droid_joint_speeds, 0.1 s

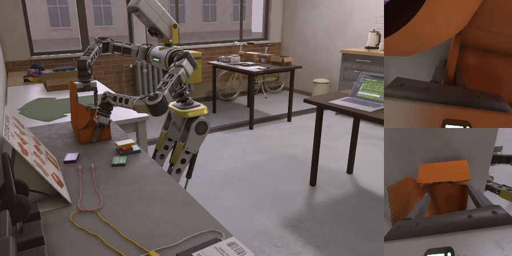R joints 106 28 -115 92 -77 70 -38, 478 -108 136, 5 3 -100, -99 -14 -5, 90. L joints 55 33 -74 101 35 -81 64, 504 125 20, 47 3 -88, -1 -100 -5, 20. Torso joints 401. Base. Camera 771 1696 563, -43 -85 -31, -89 46 -2

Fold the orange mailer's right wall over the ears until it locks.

[-0.05, 0.77, 0.13, 0.87, -0.50, -0.57, -1.44, 0.36, 0.00, 0.00, 0.00, 0.00, 0.00, 0.00, 0.00, 0.81, 0.001, 0.000, 0.000, 0.00]
